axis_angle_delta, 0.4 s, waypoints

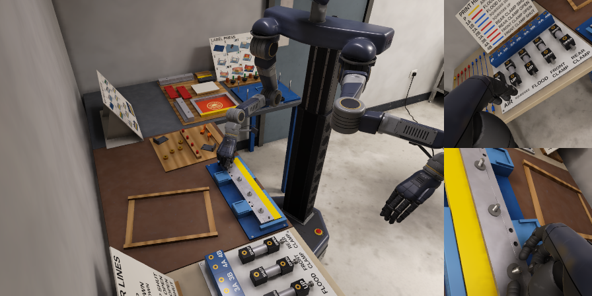R 393 -136 39, 0 0 -100, 93 36 0, 18, tips 17 24 107, 17 70 108, 7 44 72, -10 41 62, -22 40 56. L 401 560 273, 0 0 -100, -92 38 0, 96, tips 15 12 123, 21 -106 124, 4 -106 125, -13 -107 122, -28 -104 102. Base. Camera 1257 632 1014, -58 -55 -60, -68 73 -1

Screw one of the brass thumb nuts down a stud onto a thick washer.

right position: 0.0 0.0 0.5; gripper: 1.8; thumb: 0.0 0.0 0.0; index: 0.0 0.0 0.0; middle: 0.0 0.0 0.2; ring: 0.0 -0.1 0.3; little: 0.0 0.0 0.2
left position: 0.0 0.0 0.0; rotation: -0.14 0.99 -0.02 0.1
base: 0.0 0.0 0.0
